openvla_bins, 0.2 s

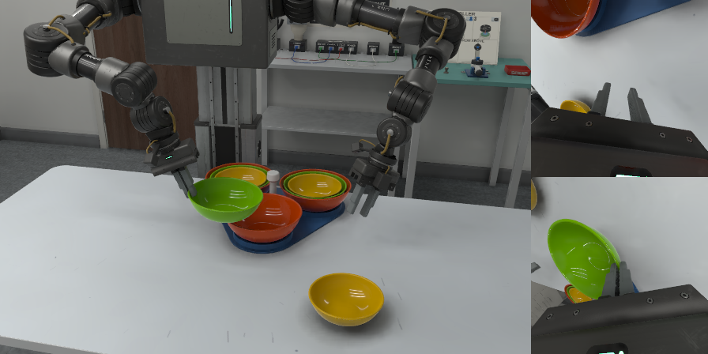R -181 35 1292, 37 85 38, -93 32 19, 3. L 228 81 1317, -37 89 26, 85 21 49, 32. Base. Camera 739, 0 -91 -42

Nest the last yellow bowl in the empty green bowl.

156 117 143 129 121 128 0 129 146 95 127 114 123 73 128 128 128
